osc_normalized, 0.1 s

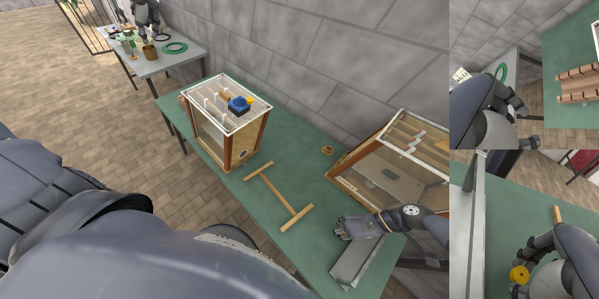R 324 -383 753, 0 0 -100, -48 88 0, 17, tips 15 28 124, 24 59 126, 6 60 125, -10 40 59, -21 39 53. L 549 439 1224, 0 32 -95, -100 0 0, 16, tips 15 -25 124, 16 -68 126, 6 -43 74, -10 -40 66, -21 -39 59. Base. Head 21 56. Camera 116 25 1417, 52 20 -83, 36 -93 0

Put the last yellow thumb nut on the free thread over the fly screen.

[0.015, 0.093, 0.076, 0.000, 0.000, 0.000, 0.96, 0.000, 0.000, 0.000, 0.000, 0.000, 0.000, 0.000, 0.000, 0.000, 0.000, 0.000, 0.000, 0.000, 0.000, 0.000, 0.000, 0.000, 0.000, 0.000, 0.000, 0.000, 0.67, 0.000, 0.000, 0.000, 0.000, 0.000, 0.000, 0.000, 0.000, 0.000, 0.000, 0.000, 0.000, 0.000, 0.000, 0.000, 0.000, 0.000, 0.000, 0.000, 0.000]
